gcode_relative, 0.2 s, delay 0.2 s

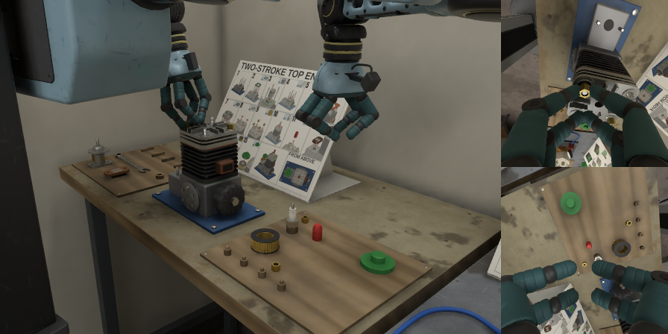R 382 -234 195, 0 1 -100, -87 50 0, 14, tips 19 -15 109, 19 15 109, -19 15 109, -19 -15 109. L 345 68 194, 0 -30 -95, 100 3 -1, 7, tips 19 12 131, 19 -11 131, -19 -6 130, -19 4 130. Base. Camera -278 -561 412, 74 57 -34, 61 -79 0

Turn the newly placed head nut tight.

T1 G91 G1 X0.0 Y0.0 Z0.0 A0.0 B0.0 C0.0 S14.4
T2 G91 G1 X-4.6 Y5.3 Z-0.1 A0.3 B0.0 C-24.8 S0.0
